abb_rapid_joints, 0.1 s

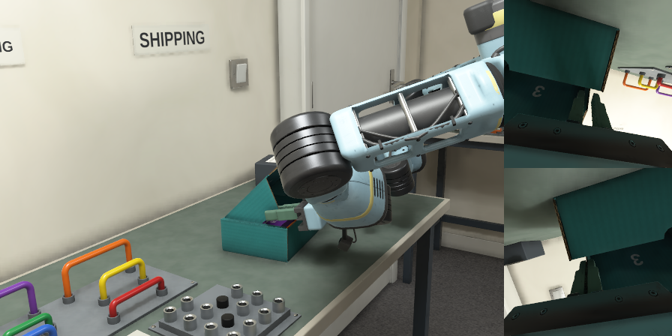R joints 88 28 -114 114 -20 -94 113, 519 -107 901, 98 -3 -21, 4 100 2, 2. L joints 95 26 -122 114 -16 -94 120, 520 107 901, 98 0 -21, 0 100 -2, 14. Torso joints 459. Base. Camera 104 1018 1265, 44 -86 -26, -90 -44 -4
T_ROB_R: MoveAbsJ [87.5,27.9,-113.7,114.1,-19.8,-93.8,113.0], vmax, fine, tool0;
T_ROB_R: g_MoveTo 2.2;
T_ROB_L: MoveAbsJ [94.5,25.7,-121.9,114.4,-16.3,-93.8,119.6], vmax, fine, tool0;
T_ROB_L: g_MoveTo 14.3;
Set_torso [458.6];
Set_base [0.0,0.0,0.0];

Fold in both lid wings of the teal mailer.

T_ROB_R: MoveAbsJ [87.4,27.6,-113.7,113.8,-20.1,-94.4,113.0], vmax, fine, tool0;
T_ROB_R: g_MoveTo 0.4;
T_ROB_L: MoveAbsJ [95.3,27.1,-123.3,117.5,-17.6,-94.2,117.6], vmax, fine, tool0;
Set_base [0.1,0.1,0.0];
